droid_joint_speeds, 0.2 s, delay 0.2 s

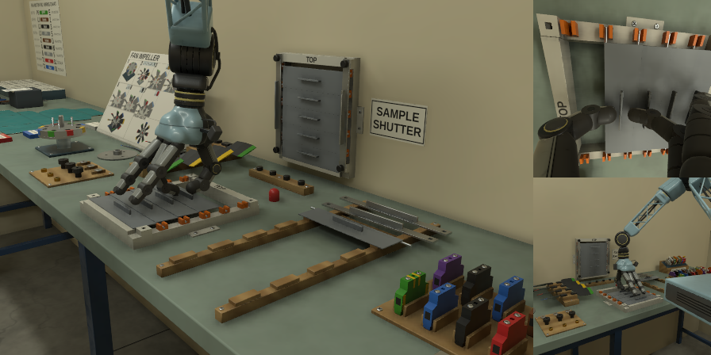R joints 19 46 50 119 -47 47 -129, 553 187 885, -13 -2 -99, -98 -18 14, 16, tips 0 -21 158, 30 117 164, 0 19 160, -30 121 160. Torso joints 522. Camera 214 -790 1225, 46 84 -29, 88 -48 0

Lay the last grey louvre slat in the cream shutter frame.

[0.29, -0.12, 0.16, -0.09, 0.16, 0.21, -0.33, 0.89, 0.000, 0.000, 0.000, 0.000, 0.007, -0.006, 0.000, 0.000, 0.000, 0.000, 0.000, 0.000, 0.000]
